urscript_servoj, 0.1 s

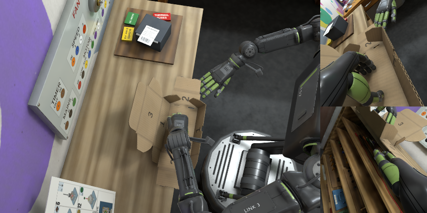R joints -13 46 -22 108 81 -31 -57, 338 -172 731, 19 28 -94, 53 78 34, 29, tips 55 104 74, 27 143 97, 4 153 102, -18 145 98, -39 120 89. L joints 73 45 -101 104 84 -34 -20, 418 84 817, 0 -1 -100, -26 97 -1, 53, tips 14 -13 123, 20 -81 125, 4 -81 125, -12 -82 122, -27 -84 109. Torso joints 432. Base. Camera 378 484 1973, 12 -38 -92, -95 -31 1
servoj([-0.2311, 0.7977, -0.3858, 1.8867, 1.4200, -0.5352, -0.9986]) # right
rq_move(177) # right
set_thumb([0.055, 0.104, 0.074]) # right
set_index([0.027, 0.143, 0.097]) # right
set_middle([0.004, 0.153, 0.102]) # right
set_ring([-0.018, 0.145, 0.098]) # right
set_little([-0.039, 0.120, 0.089]) # right
servoj([1.2662, 0.7790, -1.7715, 1.8103, 1.4674, -0.5984, -0.3437]) # left
rq_move(115) # left
set_thumb([0.014, -0.013, 0.123]) # left
set_index([0.020, -0.081, 0.125]) # left
set_middle([0.004, -0.081, 0.125]) # left
set_ring([-0.012, -0.082, 0.122]) # left
set_little([-0.027, -0.084, 0.109]) # left
set_torso([0.432])
set_base([0.000, 0.000, 0.0000])

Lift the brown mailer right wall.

servoj([-0.1980, 0.8373, -0.3756, 1.9337, 1.4256, -0.5843, -0.9503]) # right
rq_move(178) # right
set_ring([-0.018, 0.144, 0.098]) # right
set_little([-0.040, 0.122, 0.085]) # right
servoj([1.2477, 0.7770, -1.7797, 1.7974, 1.4688, -0.5860, -0.3615]) # left
rq_move(113) # left
set_thumb([0.015, -0.012, 0.124]) # left
set_index([0.021, -0.080, 0.125]) # left
